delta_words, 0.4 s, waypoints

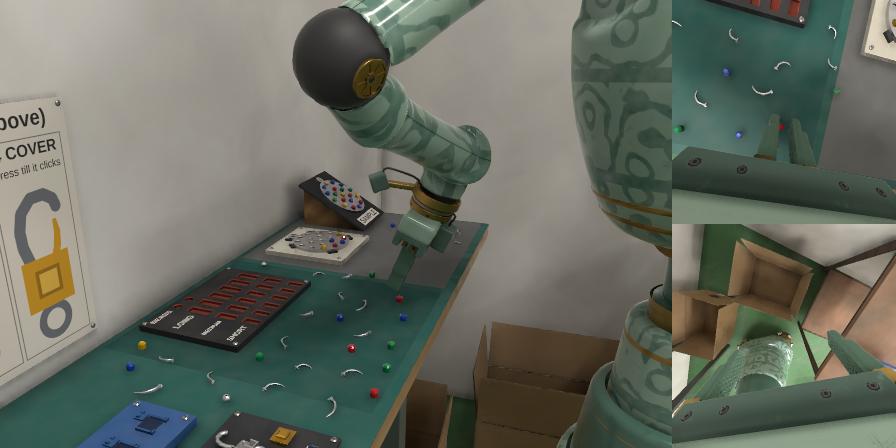R 646 239 1240, 0 100 0, 97 0 22, 110. L 89 354 807, -35 93 15, 39 -1 92, 14. Base. Camera 392, 0 31 95, 100 1 0

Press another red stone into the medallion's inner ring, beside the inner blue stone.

R right 0 L right 1 down 2 near 3 tipaway 0 B500500500
